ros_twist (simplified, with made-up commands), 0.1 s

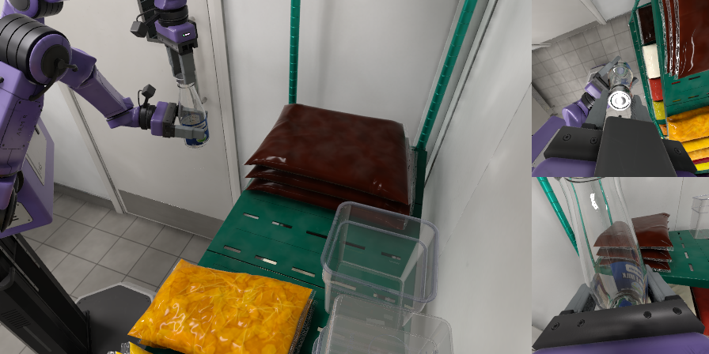R 523 -43 1120, 91 -36 -21, -37 -93 -1, 75. L 503 -36 1266, 0 0 -100, 29 -96 0, 42. Camera 378 -842 1649, 28 68 -68, 92 -40 -2

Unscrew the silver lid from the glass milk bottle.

right_twist: {linear: {x: 0.000, y: 0.000, z: 0.000}, angular: {x: 0.00, y: 0.00, z: 0.00}}
right_gripper: {position: 0.065}
left_twist: {linear: {x: 0.000, y: -0.001, z: 0.076}, angular: {x: 0.00, y: 0.00, z: 0.00}}
left_gripper: {position: 0.032}
